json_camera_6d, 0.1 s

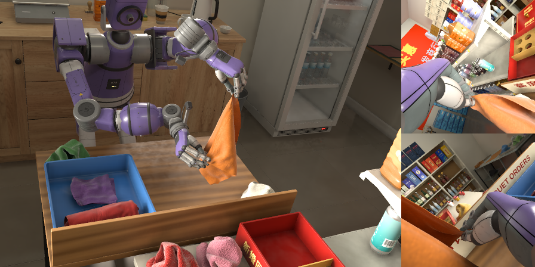R 19 84 1330, 81 57 -14, -43 41 -81, 0, tips 14 42 124, 23 50 125, 4 48 126, -13 47 122. L 104 -125 1251, 28 70 66, -84 -15 51, 0, tips 16 -43 125, 21 -54 126, 4 -46 125, -12 -47 121. Base. Camera 927, 16 -84 -52
{"right": {"position": [0.019, 0.084, 1.330], "rotation": [0.398, -0.715, -0.575, -0.428, 0.410, -0.805], "gripper": 0.000, "thumb": [0.014, 0.042, 0.124], "index": [0.023, 0.050, 0.125], "middle": [0.004, 0.048, 0.126], "ring": [-0.013, 0.047, 0.122]}, "left": {"position": [0.104, -0.125, 1.251], "rotation": [-0.459, 0.699, -0.549, -0.844, -0.151, 0.515], "gripper": 0.000, "thumb": [0.016, -0.043, 0.125], "index": [0.021, -0.054, 0.126], "middle": [0.004, -0.046, 0.125], "ring": [-0.012, -0.047, 0.121]}, "base": [0.000, 0.000, 0.000]}

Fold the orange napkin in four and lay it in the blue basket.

{"right": {"position": [0.015, 0.081, 1.332], "rotation": [0.424, -0.709, -0.563, -0.395, 0.415, -0.820], "gripper": 0.000, "thumb": [0.017, 0.061, 0.117], "index": [0.020, 0.039, 0.121], "middle": [0.005, 0.042, 0.122], "ring": [-0.013, 0.047, 0.122]}, "left": {"position": [0.104, -0.125, 1.256], "rotation": [-0.489, 0.682, -0.544, -0.827, -0.164, 0.537], "gripper": 0.000, "thumb": [0.017, -0.062, 0.117], "index": [0.020, -0.040, 0.121], "middle": [0.004, -0.042, 0.123], "ring": [-0.012, -0.047, 0.121]}, "base": [0.000, 0.000, 0.000]}
